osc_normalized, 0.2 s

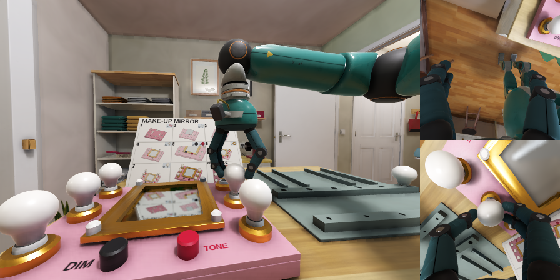R 447 -183 102, 0 0 -100, 79 62 -1, 40, tips 0 -29 145, 12 28 146, -12 28 146. L 320 301 218, 0 0 -100, 0 -100 0, 126, tips 0 75 145, 12 -74 147, -12 -74 147. Base. Head -20 2. Camera 186 -31 177, 94 -34 -3, -34 -94 0

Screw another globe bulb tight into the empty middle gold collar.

[0.000, 0.002, -0.002, 0.000, 0.000, -0.634, 0.59, 0.000, 0.000, 0.000, 0.000, 0.000, 0.000, 0.000, 0.000, 0.000, 0.000, 0.000, 0.000, 0.000, 0.000, 0.000, -1.00, 0.000, 0.000, 0.000, 0.000, 0.000, 0.000, 0.000, 0.000, 0.000, 0.000, 0.000, 0.000, 0.000, 0.000]
